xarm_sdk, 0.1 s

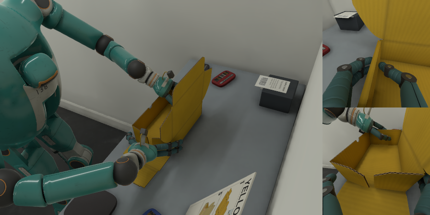R 534 -74 38, 12 90 -43, 99 -14 0, 126, tips 0 -94 133, 12 93 134, -12 92 135. L 623 120 43, 85 -15 -50, -20 -98 -4, 12, tips 0 14 144, 12 -14 146, -12 -16 145. Base. Camera 741 -689 759, -20 72 -67, 98 20 -8
right.set_servo_cartesian([534.4, -74.3, 37.9, 179.9, -64.7, 82.3])
right.set_gripper_position(850)
right.move_thumb(0.0, -93.5, 133.0)
right.move_index(11.5, 92.9, 134.1)
right.move_middle(-11.5, 91.7, 134.6)
left.set_servo_cartesian([623.4, 119.6, 43.0, -175.9, -59.7, -14.9])
left.set_gripper_position(78)
left.move_thumb(0.0, 13.6, 144.1)
left.move_index(11.5, -13.9, 145.8)
left.move_middle(-11.5, -16.2, 145.4)
base.move(0.0, 0.0, 0.0)

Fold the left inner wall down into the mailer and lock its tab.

right.set_servo_cartesian([534.4, -74.3, 37.8, 179.9, -64.7, 82.3])
right.move_thumb(0.0, -93.3, 133.1)
right.move_index(11.5, 92.8, 134.1)
right.move_middle(-11.5, 92.5, 133.9)
left.set_servo_cartesian([623.4, 119.6, 46.1, -176.0, -59.9, -14.8])
left.set_gripper_position(106)
left.move_thumb(0.0, 17.6, 144.1)
left.move_index(11.5, -17.9, 145.8)
left.move_middle(-11.5, -20.2, 145.4)
base.move(0.1, 0.1, 0.0)
